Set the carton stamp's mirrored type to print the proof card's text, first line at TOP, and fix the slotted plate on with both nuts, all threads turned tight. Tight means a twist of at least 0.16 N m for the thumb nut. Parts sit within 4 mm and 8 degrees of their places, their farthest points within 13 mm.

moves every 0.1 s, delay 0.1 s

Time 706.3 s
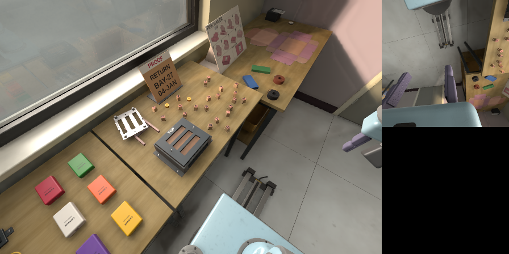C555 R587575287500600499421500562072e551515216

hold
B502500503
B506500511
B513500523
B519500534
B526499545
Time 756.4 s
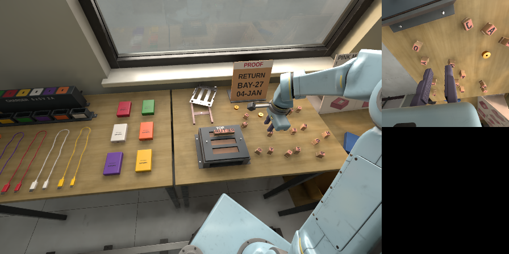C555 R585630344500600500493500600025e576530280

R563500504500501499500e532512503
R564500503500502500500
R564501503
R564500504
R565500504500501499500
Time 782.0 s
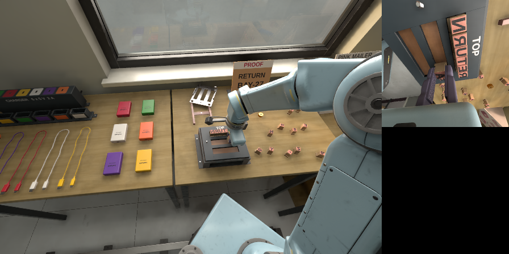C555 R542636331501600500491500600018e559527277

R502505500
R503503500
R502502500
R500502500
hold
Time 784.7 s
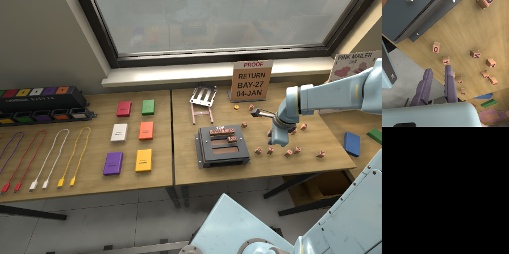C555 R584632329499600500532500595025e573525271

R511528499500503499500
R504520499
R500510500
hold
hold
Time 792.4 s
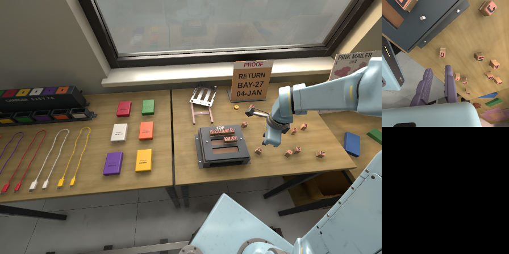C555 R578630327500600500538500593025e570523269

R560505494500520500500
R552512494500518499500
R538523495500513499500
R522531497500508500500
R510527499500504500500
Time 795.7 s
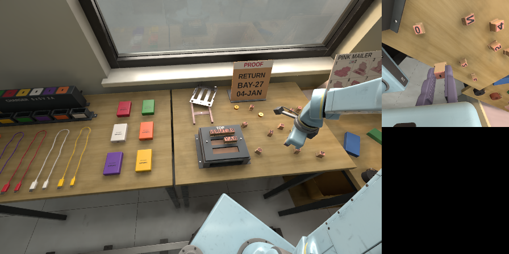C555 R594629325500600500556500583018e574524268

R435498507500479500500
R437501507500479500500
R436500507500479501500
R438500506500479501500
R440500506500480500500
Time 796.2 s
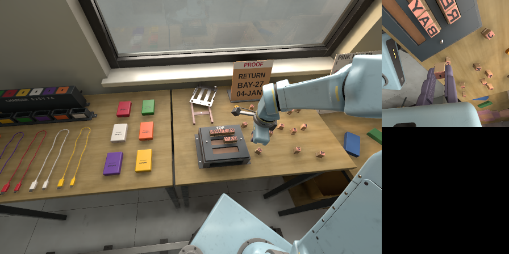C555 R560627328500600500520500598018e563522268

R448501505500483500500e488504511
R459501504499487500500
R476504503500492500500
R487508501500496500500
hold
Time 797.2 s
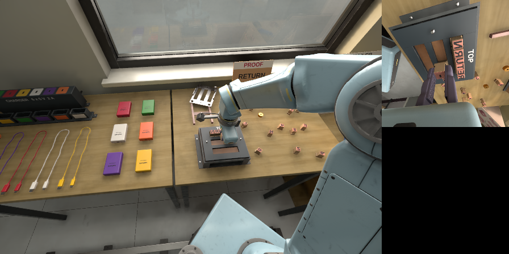C555 R534630331500600500490500599018e556525274

hold
hold
R500503500
R500506500
R500510500
R500512499
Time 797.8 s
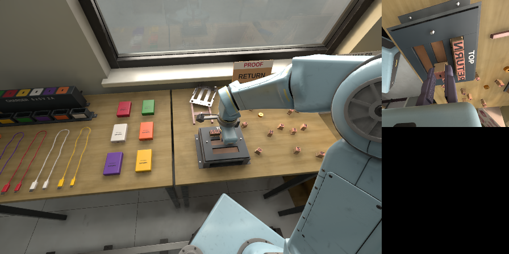C555 R534632331500600500490500599018e556526276

R500511500
R500510500
R500509500
R500507500
R502504500
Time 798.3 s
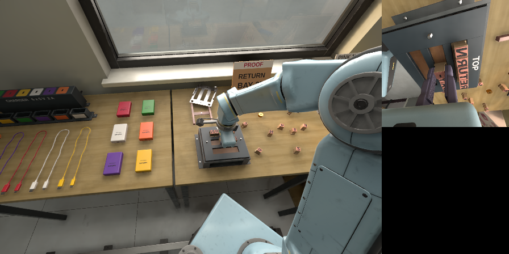C555 R534638331500600500490500600018e555528279

R503503500
hold
R500502500
hold
hold
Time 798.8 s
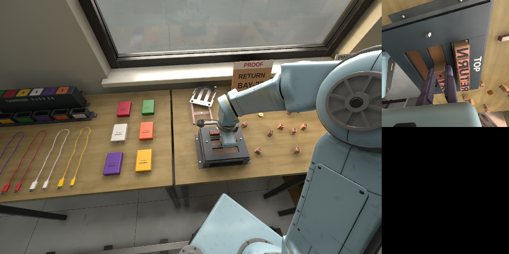C555 R535639331500600500490500600018e556528279

hold
R500501500500500500510
R500501500500500500507
hold
hold
hold
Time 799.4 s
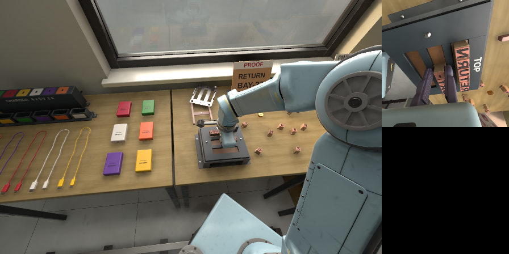C555 R535639331500600500490500600025e555528280

hold
R499499501
R499497501
R500492501
R502486500
R507482500500501500500
R515482500500502500500
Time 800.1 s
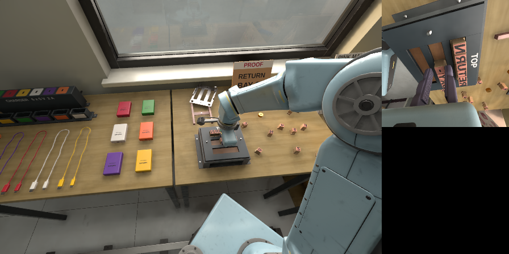C555 R536633331500600500490500600025e556526276

R531489500500504500500
R545496499500506500500
R555500498500507500500
R560500498500508500500
R563500498500508500500
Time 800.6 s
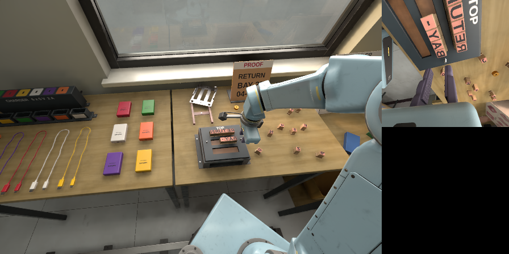C555 R557631330500600500500500600025e563524272

R562500498500507499500
R564500497500508499500
R563500497500508500500
R564500498500508500500
R562501498500508500500
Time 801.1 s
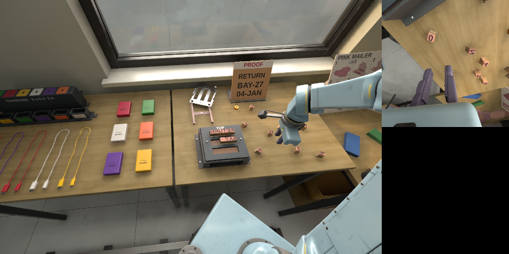C555 R595630329500600500516500599025e578526271

R557506498500507500500
R552512498500506499500e528512507
R536522499500505499500
R521530499
R510528500
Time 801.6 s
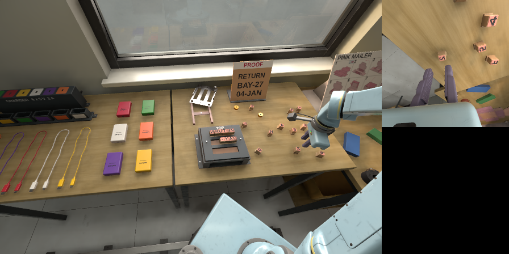C555 R618639329500600500526500597025e592533276

R503518500
R499508500
R499503500
hold
hold
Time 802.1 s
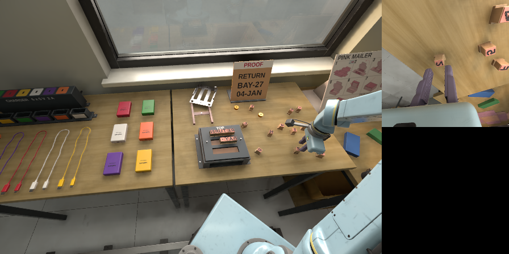C555 R619645329500600500526500597025e594535278

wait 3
R500505500
R499511499
R499515499
R500516499
R500514500
R500510500500500500491
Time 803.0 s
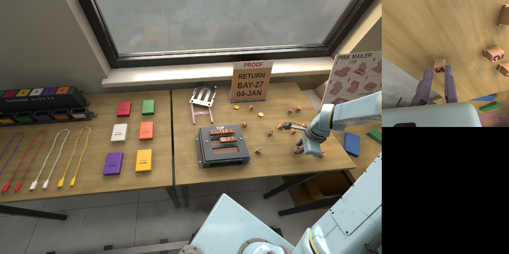C555 R618650328500600500526500597025e595538281

R500505499
R500502498
hold
R500500499500500500494
hold
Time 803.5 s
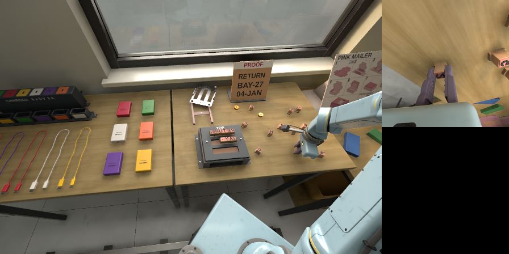C555 R618653328500600500526500597018e596539282

hold
hold
R500494500
R499485500
R497471500500497500500
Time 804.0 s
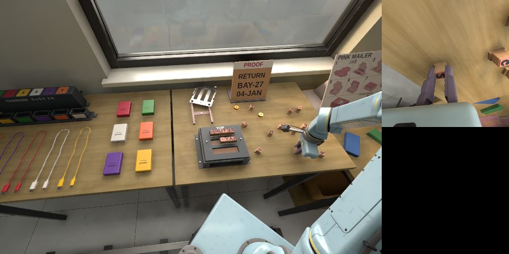C555 R618652328500600500526500597018e595538282

R494460500500493500500
R486455500500483500500
R476458500500473500500
R470470500499467500500
R467484499499463500500
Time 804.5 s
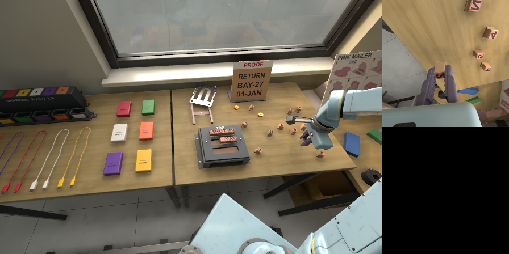C555 R612632328500600501501499600018e588528270

R466494500499461500500
R466497500500461500500
R465500500500461501500
R466501500500461501500
R466500499500461500500
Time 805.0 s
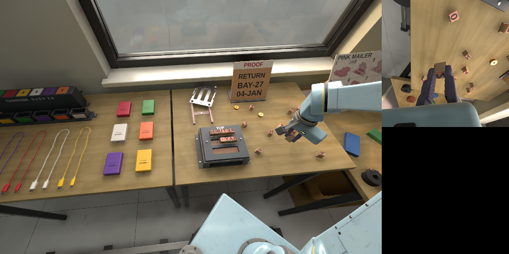C555 R594627327500600500435500576018e583525266

R466500499500462500500e498499498
R465500500500461500500
R466500500500461500500
R465500499500462500500
R466500499500462501500
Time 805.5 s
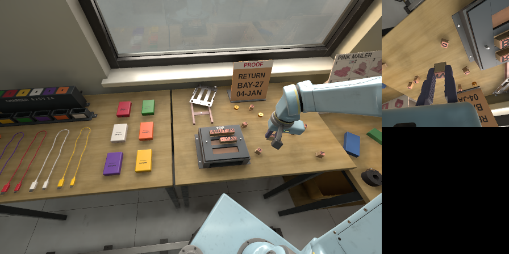C555 R575627327500600500401500512018e581524265

R466500499499461501500
R466500500500460500500
R465500500500461500500
R465500499500462501500
R466500499500461501500
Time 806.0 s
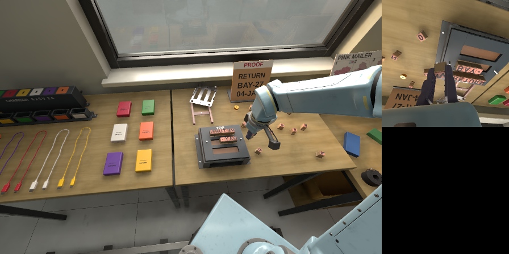C555 R555627326500600499423499436018e579525269

R466500499500461501500
R466500500500461501500
R467500499500462500500
R470500499500466500500e500508515
R475501500500472501500
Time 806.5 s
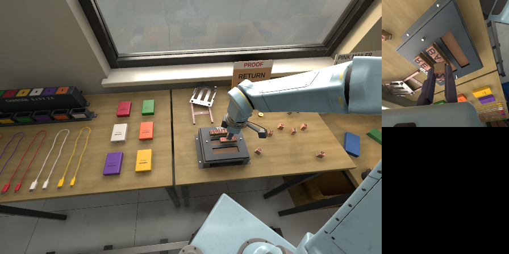C555 R537627326500600498485499401018e578529276

R484505500500482501500
R491508499500490501500
hold
R500502500
R500500500
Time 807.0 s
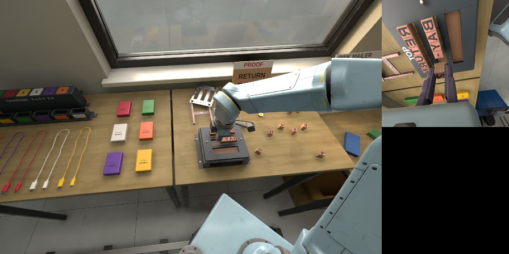C555 R531630326499600498510498400018e578531280

hold
R500500500500500499500
R500500500
hold
hold
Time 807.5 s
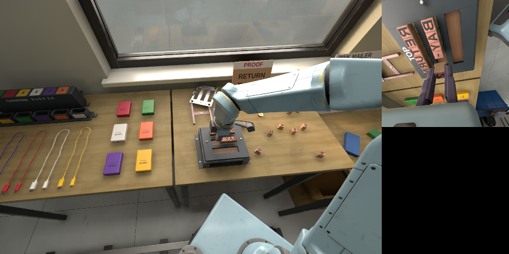C555 R531630326500600498510498400018e577531280

hold
R501503500
R502506500501499500500
R501509501
R500511500
R500512500
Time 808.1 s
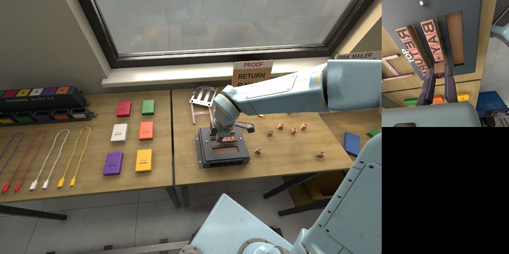C555 R531633326500600499510499401018e577532282

R500511500
R500508500
R501506500
R502504500
R503503500
